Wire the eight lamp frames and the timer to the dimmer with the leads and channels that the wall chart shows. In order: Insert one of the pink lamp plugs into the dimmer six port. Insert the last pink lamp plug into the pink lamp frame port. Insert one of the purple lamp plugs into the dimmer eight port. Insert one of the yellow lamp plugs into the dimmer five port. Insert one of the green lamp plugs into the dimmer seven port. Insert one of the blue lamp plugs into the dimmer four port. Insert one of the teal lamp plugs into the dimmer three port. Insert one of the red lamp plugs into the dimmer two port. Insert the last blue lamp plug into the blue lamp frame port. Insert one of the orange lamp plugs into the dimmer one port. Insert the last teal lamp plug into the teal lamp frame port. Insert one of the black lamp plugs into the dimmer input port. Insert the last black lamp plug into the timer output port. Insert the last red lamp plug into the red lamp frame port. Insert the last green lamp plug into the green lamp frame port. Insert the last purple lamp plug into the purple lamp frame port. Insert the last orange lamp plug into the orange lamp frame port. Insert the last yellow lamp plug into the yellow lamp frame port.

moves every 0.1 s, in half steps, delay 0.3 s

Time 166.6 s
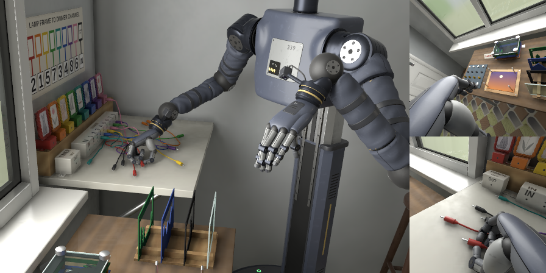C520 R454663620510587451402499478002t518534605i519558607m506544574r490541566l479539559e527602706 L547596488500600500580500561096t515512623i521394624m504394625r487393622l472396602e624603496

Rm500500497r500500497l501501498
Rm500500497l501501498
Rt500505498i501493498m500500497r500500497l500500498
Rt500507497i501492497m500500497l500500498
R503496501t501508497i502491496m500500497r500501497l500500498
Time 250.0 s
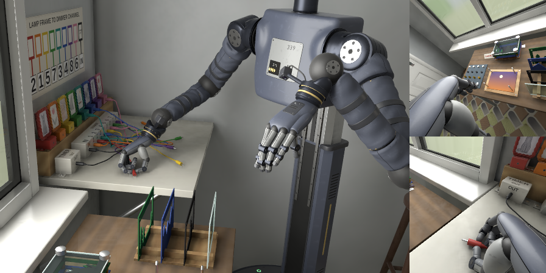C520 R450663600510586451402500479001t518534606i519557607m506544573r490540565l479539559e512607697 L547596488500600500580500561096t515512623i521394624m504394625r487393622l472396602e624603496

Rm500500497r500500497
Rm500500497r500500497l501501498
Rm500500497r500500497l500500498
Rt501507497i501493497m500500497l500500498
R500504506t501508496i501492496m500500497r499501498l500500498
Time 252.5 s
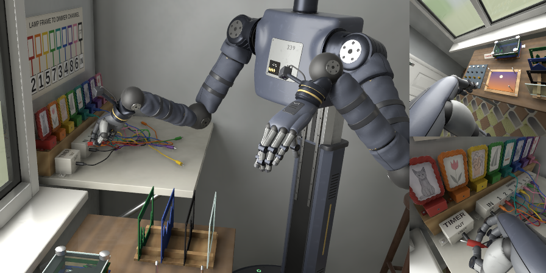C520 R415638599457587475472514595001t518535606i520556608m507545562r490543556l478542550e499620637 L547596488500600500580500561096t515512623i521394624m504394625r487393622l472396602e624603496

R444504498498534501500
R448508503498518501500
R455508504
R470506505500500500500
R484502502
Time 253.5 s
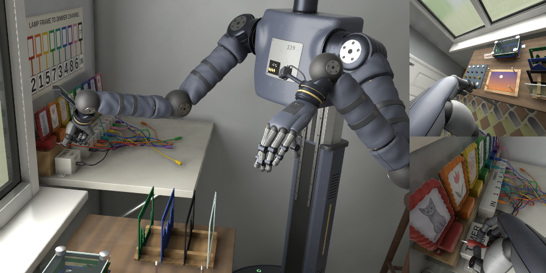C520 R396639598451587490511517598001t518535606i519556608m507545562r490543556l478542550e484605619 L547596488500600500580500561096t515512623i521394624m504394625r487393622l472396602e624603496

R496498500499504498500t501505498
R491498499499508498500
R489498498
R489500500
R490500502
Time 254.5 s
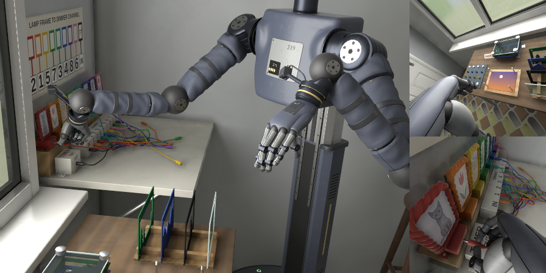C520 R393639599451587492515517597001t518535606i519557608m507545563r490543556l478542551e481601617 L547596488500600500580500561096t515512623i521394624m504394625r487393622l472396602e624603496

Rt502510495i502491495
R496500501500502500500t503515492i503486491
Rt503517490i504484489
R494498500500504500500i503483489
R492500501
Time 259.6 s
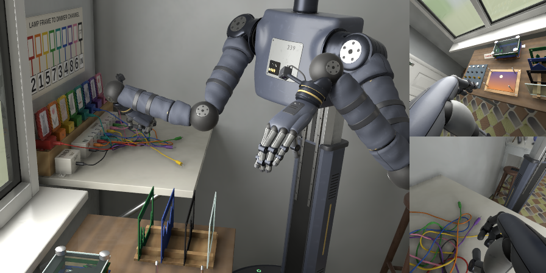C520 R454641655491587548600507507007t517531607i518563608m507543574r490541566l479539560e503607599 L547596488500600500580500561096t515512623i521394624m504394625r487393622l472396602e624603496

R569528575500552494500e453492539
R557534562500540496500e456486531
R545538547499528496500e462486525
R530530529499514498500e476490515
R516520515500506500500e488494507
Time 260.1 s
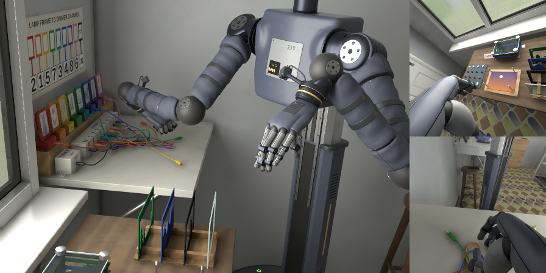C520 R474649676521587545590501456007t517531607i518563608m507543574r490541566l479539560e492604607 L547596488500600500580500561096t515512623i521394624m504394625r487393622l472396602e624603496

R506510504e494496502
hold
hold
R505510509e495496504
R510522520500498500500e488492507
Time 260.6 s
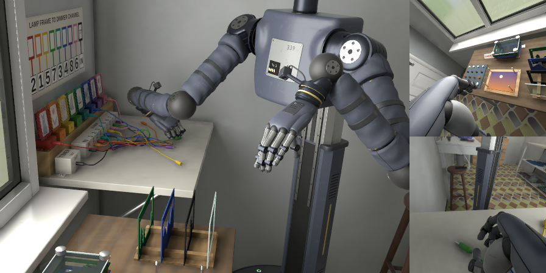C520 R480655681526587542585500447007t517531607i518563608m507543574r490541566l479539560e488603609 L547596488500600500580500561096t515512623i521394624m504394625r487393622l472396602e624603496

R511530524502496499500e484490508
R511530519e486492509
R508526510e488492509
R504520505e491494505
R501510502e494498502
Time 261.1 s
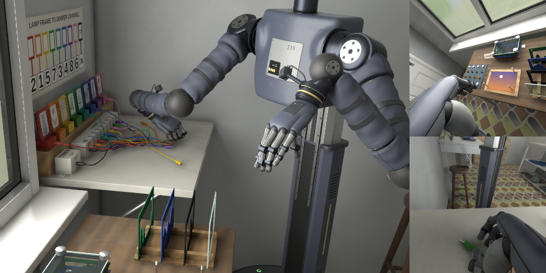C520 R482660685526587543586500448007t517531607i518563608m507543574r490541566l479539560e485601611 L547596488500600500580500561096t515512623i521394624m504394625r487393622l472396602e624603496

hold
hold
Rt500499501i500500501
Rt500503501i500496501
Rt500504500
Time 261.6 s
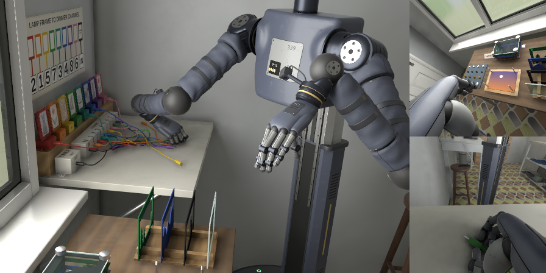C520 R483663686526587543586500448007t517531606i518563607m507543574r490541566l479539560e484600612 L547597488500600500580500561096t515512623i521394624m504394625r487393622l472396602e624603496

Rt500504500i501495500
Ri501495500
Rt500499500i500499500
Rt500502498i500497498m500500498r500500499l500500499
Rt500505497i501494497m500500497r500500497l501500497
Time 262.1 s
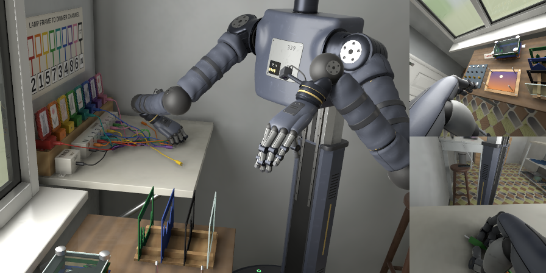C520 R483663686526587543586500448002t518534606i519559608m507543574r490541566l479539560e483600612 L547596488500600500580500561096t515512623i521394624m504394625r487393622l472396602e624603496

Rt500507497i501493497m500500497
Rm500500497r500500497l501500497
Rm500500497r500500497
Rm500500497l500500498
Rm500500497r500500497l500500498
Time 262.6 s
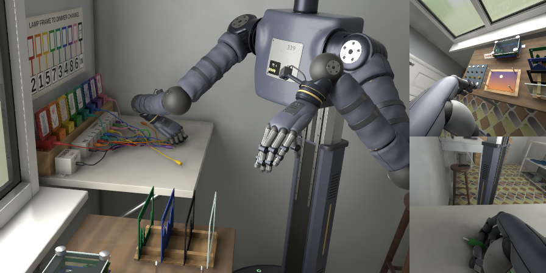C520 R483663686526587543586500448000t517535605i519557607m507544571r490541563l479539557e484600612 L547596488500600500580500561096t515512623i521394624m504394625r487393622l472396602e624603496

hold
Rt501507497i501493497m500500497r500501497l500501498
R498496501t501508497i501492497m500500497l500501498
R496484500500498500500l500501498
R487466494500488500500t501507497m500501498r499501498
R474454486500476500500t501504499i501495498l500501499
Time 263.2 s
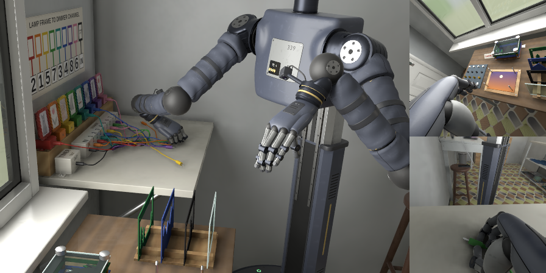C520 R483663686526587543586500448000t517536605i518557607m507544565r491541558l479540553e484600612 L547596488500600500580500561096t515512623i521394624m504394625r487393622l472396602e624603496

R452452475500458500500t501503499i501496498r499501499e499456447
R436454466500444500500r500501500e494430432
R426458464499436498500t501504498e499422430
R423462465499432498500t501505498i501494497e506424436
R423470465500432500500t501506497e509428443
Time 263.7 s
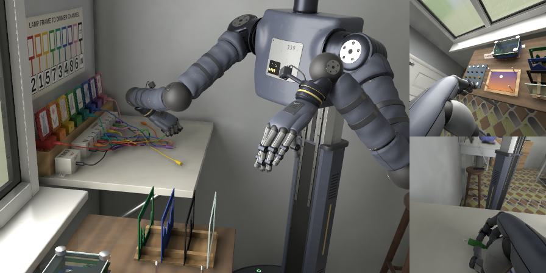C520 R472652681512587548597500476001t517535606i519557608m507545563r490542556l478542551e484590600 L547596488500600500580500561096t515512623i521394624m504394625r487393622l472396602e624603496

R423476465500434500500t501507497i501493496e511432451
R423480465500434500500t501508496i501492495e507436463
R422484468500432500500t501509496i502491495e508436469
R422486468500432500500e504438477
R423484467500432500500r500501499e497438486
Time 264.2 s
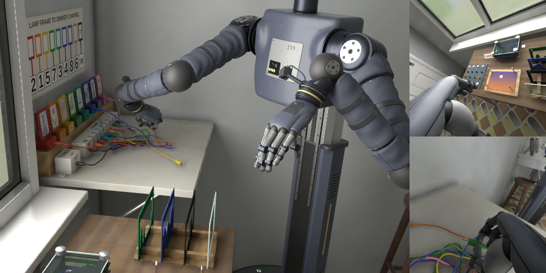C520 R450644672482587545592500538000t517536606i518557608m507545563r490543556l478542551e485571586 L547596488500600500580500561096t515512623i521394624m504394625r487393622l472396602e624603496

R424484469500432500500e495434491
R422484469500434500500e486436503
R420486470500434500500e478442515
R421488472498436501500e476448522 Le500498500
R424494479498448501500e472468528
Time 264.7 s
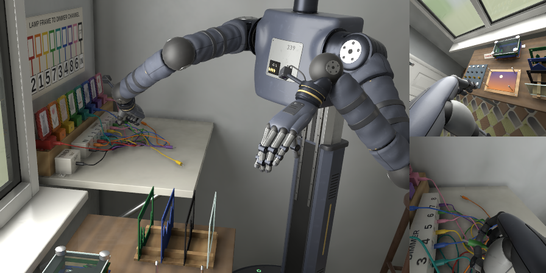C520 R428639662459588525551499586000t517536606i520557608m507545563r490543556l478542551e484554583 L547596488500600500580500561096t515512623i521394624m504394625r487393622l472396602e624603496

R427500489500464500500e470486533
R437506498500480500500e473504530
R450510504t502507497i500493496
R467506504t502505499i500495498
R482502503t502504499i500496498
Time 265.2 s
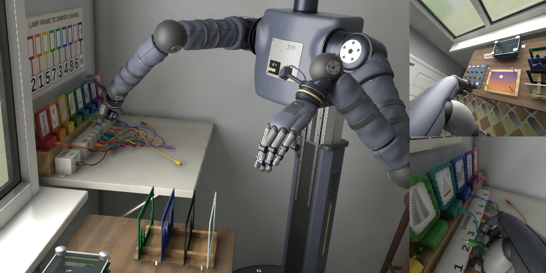C520 R407638656453588505511500599000t517536606i520557608m507545563r490543556l478542551e477547590 L547596488500600500580500561096t515512623i521394624m504394625r487393622l472396602e624603496

hold
Rr500500501
hold
hold
hold
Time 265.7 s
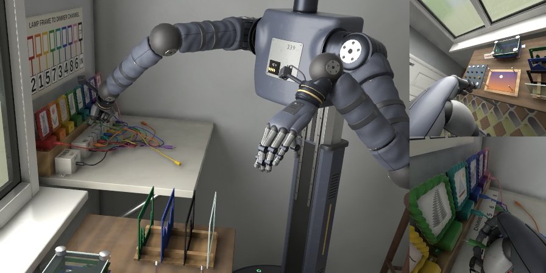C520 R403639657453588505511500599001t517535606i518557608m507545563r490543556l478542551e475549593 L547596488500600500580500561096t515512623i521394624m504394625r487393622l472396602e624603496

R496498500500500504500
R489498500501498508500
R487498500501498508500
R485500501500500506500
R486500503501500504500
R490500502
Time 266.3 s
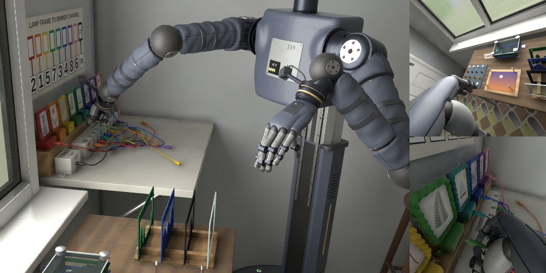C520 R401639656449586505510500599001t517535606i518557608m507545563r490543557l478542551e475551592 L547596488500600500580500561096t515512623i521394624m504394625r487393622l472396602e624603496

hold
Rt502505498
R496500501t502506497i501495497
Rt502507497i501494497r500500499
Ri502493496
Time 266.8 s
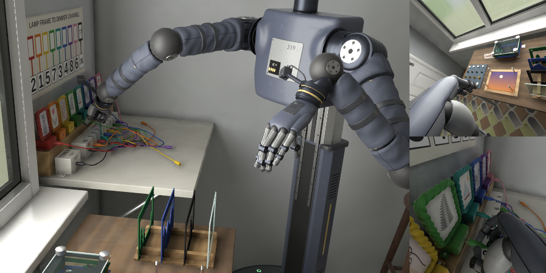C520 R399639657447585506510500599001t517535606i518557608m507545563r490543557l478542551e475552592 L547596488500600500580500561096t515512623i521394624m504394625r487393622l472396602e624603496

Rt502508496i502492496
R497500499t502511495i502489494
Rt503516491i502484490
R495500498500502500500t503517491
R493500498500504500500
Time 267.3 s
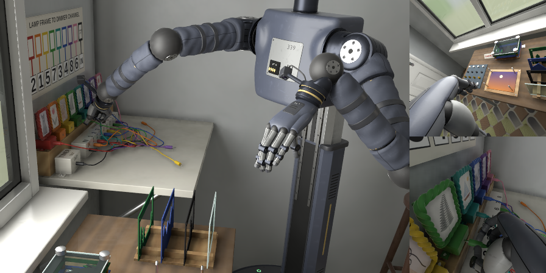C520 R399639657447585506510500599000t517536605i519557608m507545563r490543556l478542551e475552592 L547596488500600500580500561096t515512623i521394624m504394625r487393622l472396602e624603496

R490500497500504500500
R489500498500504500500i503483489
R489500498500504500500
R491502499500504500500
R489500500500506500500
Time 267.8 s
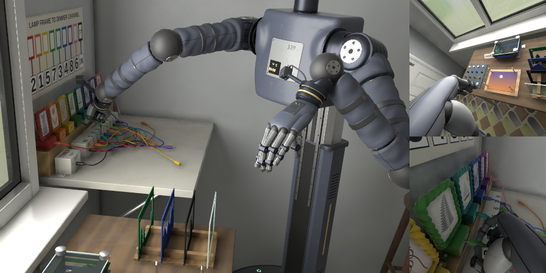C520 R398639657447585507514500599000t517537606i519557608m507545563r490543556l478542551e475553593 L547596488500600500580500561096t515512623i521394624m504394625r487393622l472396602e624603496

R487500500500506500500
R485500501500506500500
R483500500500506500500
R478500500498506501500
R477500500498504501500
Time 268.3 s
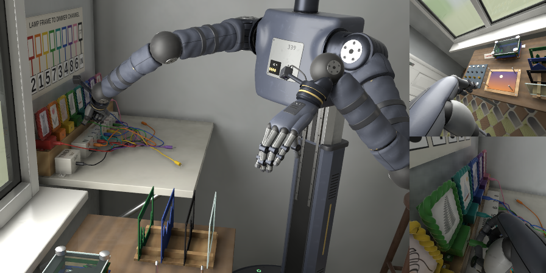C520 R397639657448585511519500598000t515537605i518557608m507545563r490543556l478542551e475555593 L547596488500600500580500561096t515512623i521394624m504394625r487393622l472396602e624603496

R474500499
R478502500
R476500498e492500512
Re490498512
hold
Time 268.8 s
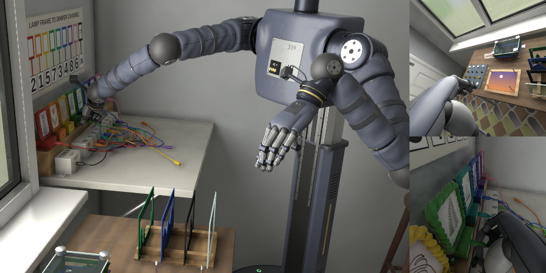C520 R395639657448585512523500597000t514537605i518558608m507545563r490543556l478542551e474557595 L547596488500600500580500561096t515512623i521394624m504394625r487393622l472396602e624603496

hold
hold
Re501510502
R478500500500498500500e504522499
Re511534494
Re514542492
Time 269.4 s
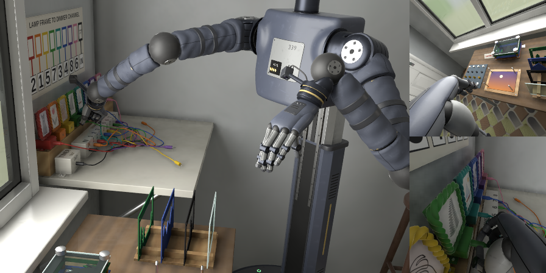C520 R395639657448585512523500597000t514537605i518558608m507545563r490543556l478542551e474557595 L547596488500600500580500561096t515512623i521394624m504394625r487393622l472396602e624603496

Re517544494
Re515550499
Re517550500
Re517554504
Re516556509
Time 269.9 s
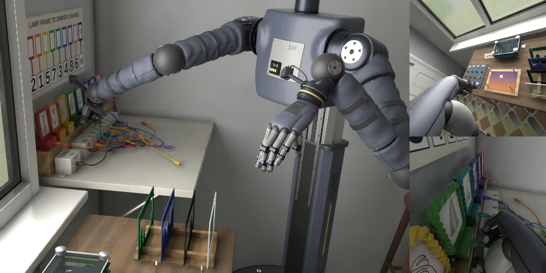C520 R395639657449585512523500597000t513537605i518558608m507545563r490543556l478542551e479568592 L547596488500600500580500561096t515512623i521394624m504394625r487393622l472396602e624603496

Re516558515
Re516558520
Re515558524
Re513558529
R478498500e512558536
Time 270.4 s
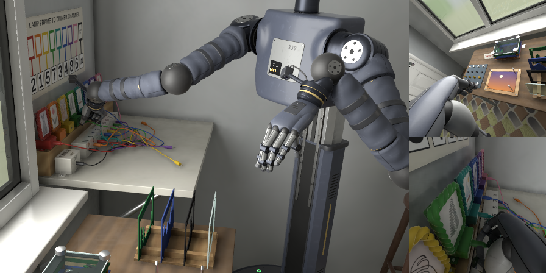C520 R395639657449585512523500597000t513537605i518558608m507545563r490543556l478542551e485583593 L547596488500600500580500561096t515512623i521394624m504394625r487393622l472396602e624602496

Re510556543
Re509552548
R480498499e507548553
Re504546556
Re502542561
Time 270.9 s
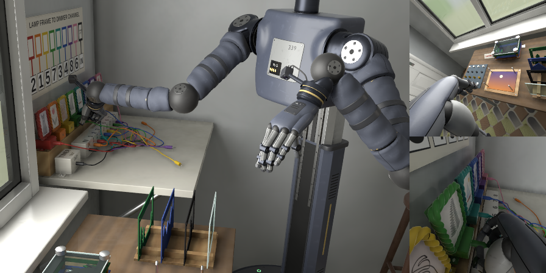C520 R395639657449585512523500597000t513537605i518558608m507545563r490543556l478542551e490599602 L547596488500600500580500561096t515512623i521394624m504394625r487393622l472396602e624603496

Re499536566
Re496530570
R482498496e493526573
Re490520574
R482500498t504510495i502488494e489510568
